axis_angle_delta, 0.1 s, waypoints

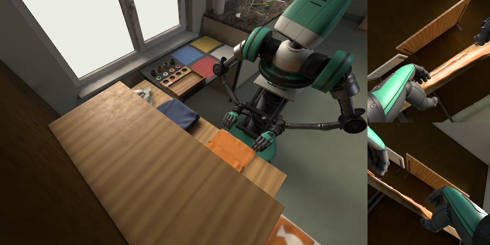R 414 -86 4, 91 14 -38, 38 5 92, 44, tips 15 17 124, 21 76 125, 4 76 125, -12 76 122, -27 79 109. L 428 112 5, 75 -14 -64, -64 6 -77, 52, tips 15 -13 124, 21 -80 125, 4 -80 125, -13 -81 121, -28 -82 109. Base. Camera 1033 156 949, -39 -43 -81, -68 73 -6

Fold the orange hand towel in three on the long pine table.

right position: 0.5 0.0 -0.3; rotation: 0.41 0.91 0.06 0.5; gripper: 4.3; thumb: 0.0 0.0 0.0; index: 0.0 0.0 0.0; middle: 0.0 0.0 0.0; ring: 0.0 0.0 0.0; little: 0.0 0.0 0.0
left position: 0.7 0.0 -0.3; rotation: 0.06 -1.00 -0.01 0.8; gripper: 5.2; thumb: 0.0 0.0 0.0; index: 0.0 0.1 0.0; middle: 0.0 0.1 0.0; ring: 0.0 -0.1 0.0; little: 0.0 0.0 0.0
base: 0.0 0.0 0.0
